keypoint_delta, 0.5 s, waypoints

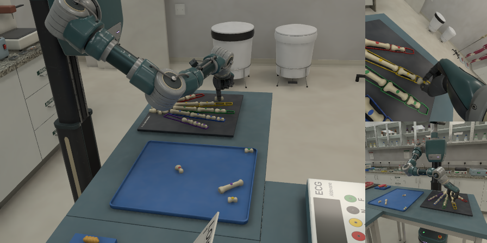R 108 628 1384, -1 100 0, 15 0 99, 0, tips 15 35 124, 16 55 126, 6 45 65, -10 41 58, -22 41 52. Base. Camera 687, -3 47 88, 100 6 0

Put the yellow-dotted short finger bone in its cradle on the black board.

R503510513501500497501500506t501508498i502492497m500500500r500500500l500500500 B500500500
